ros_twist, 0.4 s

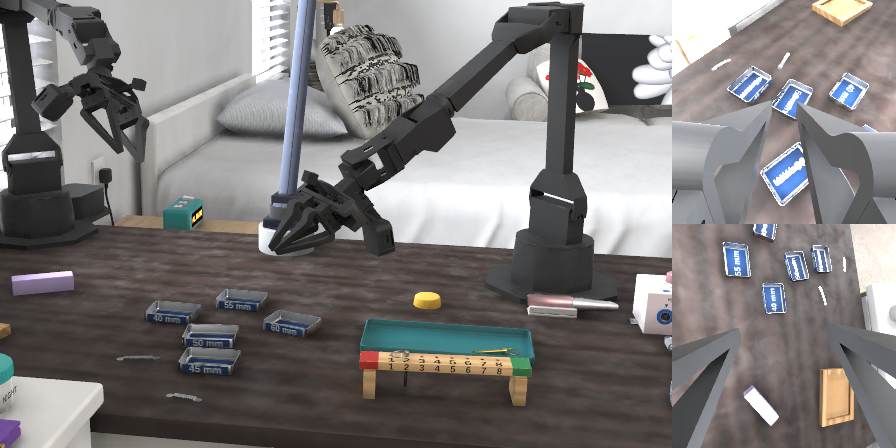R 313 -146 945, 34 46 -82, 92 0 39, 66. L 392 118 847, 54 -61 -58, -76 -65 -1, 19. Camera 1508 486 1203, -93 -24 -26, -26 97 2

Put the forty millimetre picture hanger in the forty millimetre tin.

right_twist: {linear: {x: 0.000, y: 0.000, z: 0.000}, angular: {x: 0.00, y: 0.00, z: 0.00}}
right_gripper: {position: 0.066}
left_twist: {linear: {x: 0.056, y: -0.090, z: -0.073}, angular: {x: 0.09, y: 0.15, z: -0.47}}
left_gripper: {position: 0.019}
